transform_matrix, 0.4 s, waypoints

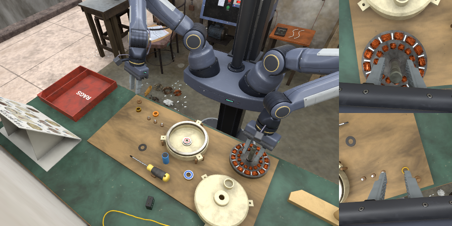R 439 -290 1045, 29 -7 -95, -23 -97 0, 33. L 426 252 953, 29 -5 -96, -17 -99 0, 39. Base. Camera 917 270 1673, -52 -41 -75, -56 83 -7
right matrix: 0.929 -0.232 0.289 0.439 -0.221 -0.973 -0.069 -0.290 0.297 0.000 -0.955 1.045; gripper: 0.033
left matrix: 0.943 -0.168 0.287 0.426 -0.160 -0.986 -0.050 0.252 0.291 0.001 -0.957 0.953; gripper: 0.039
base: 0.000 0.000 0.000

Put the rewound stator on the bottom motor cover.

right matrix: 0.930 -0.232 0.286 0.439 -0.221 -0.973 -0.069 -0.290 0.294 0.001 -0.956 1.045
left matrix: 0.945 -0.159 0.285 0.427 -0.151 -0.987 -0.048 0.252 0.289 0.002 -0.957 0.953; gripper: 0.000
base: 0.000 0.001 0.000
